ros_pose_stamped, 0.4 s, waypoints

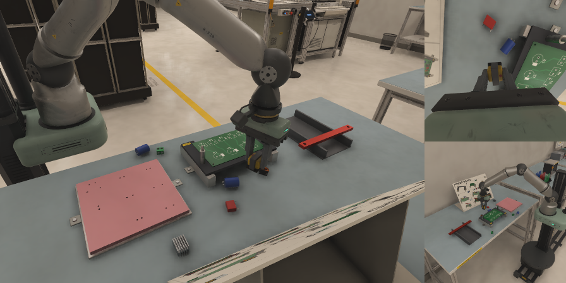R 416 -498 82, 0 0 -100, -34 94 0, 31. Base. Camera 70 -850 460, 43 70 -56, 86 -51 2
pose: {position: {x: 0.4162, y: -0.4981, z: 0.0818}, orientation: {x: 0.170, y: -0.985, z: 0.001, w: 0.001}}
gripper: {position: 0.0315}
base: {forward: 0.0000, left: 0.0000, turn_left: 0.000}

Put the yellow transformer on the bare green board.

pose: {position: {x: 0.4631, y: -0.4161, z: 0.0900}, orientation: {x: 0.032, y: -0.999, z: 0.001, w: 0.007}}
gripper: {position: 0.0249}
base: {forward: 0.0001, left: 0.0000, turn_left: 0.000}
